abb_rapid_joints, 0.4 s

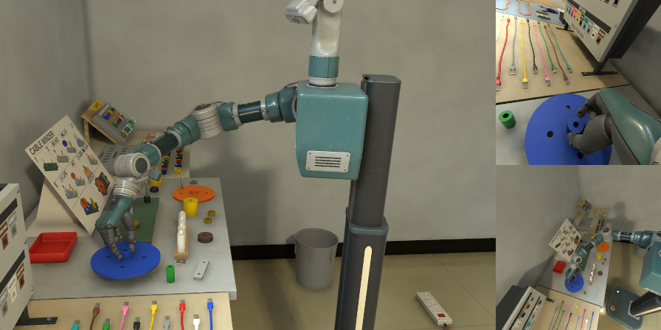R joints 75 10 -95 74 95 -41 1, 523 199 875, -26 15 -95, 48 88 0, 13, tips 15 25 125, 15 63 125, 6 44 64, -10 41 57, -22 41 51. Torso joints 709. Base. Camera 134 1171 1456, 8 -94 -32, -99 -10 3
MoveAbsJ [75.5,10.1,-95.0,74.2,94.9,-41.0,1.2], vmax, fine, tool0;
g_MoveTo 13.5;
Set_thumb [14.8,25.2,124.5];
Set_index [15.1,63.2,125.3];
Set_middle [6.4,44.1,63.6];
Set_ring [-10.2,41.5,56.8];
Set_little [-21.7,41.1,51.4];
Set_torso [708.7];
Set_base [0.0,0.0,0.0];

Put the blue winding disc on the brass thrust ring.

MoveAbsJ [84.2,16.1,-91.4,81.1,100.2,-47.9,3.1], vmax, fine, tool0;
g_MoveTo 0.6;
Set_thumb [16.3,45.0,119.4];
Set_index [18.2,44.5,118.5];
Set_middle [6.4,44.9,63.1];
Set_ring [-9.9,43.7,55.5];
Set_little [-21.3,41.4,50.9];
Set_torso [707.4];
Set_base [-0.1,-0.3,0.0];
